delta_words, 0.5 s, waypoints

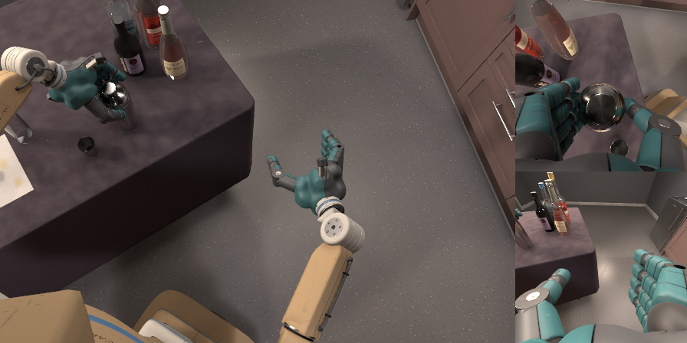R 162 1026 442, -23 46 86, 96 0 27, 119, tips 0 -74 181, 43 71 184, 14 71 184, -14 71 184, -43 71 184. L -345 1067 623, 46 86 21, 40 0 -92, 75, tips 0 52 180, 43 -49 184, 14 -49 184, -14 -49 184, -43 -49 184. Camera 1225, 5 93 36, 100 -5 0

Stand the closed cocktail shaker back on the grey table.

R right 0 open 1t500499500i500500500m500500500r500500500l500500500 L left 1 near 1 tipaway 0 open 18t500511500i500488500m500487500r500487500l500488500
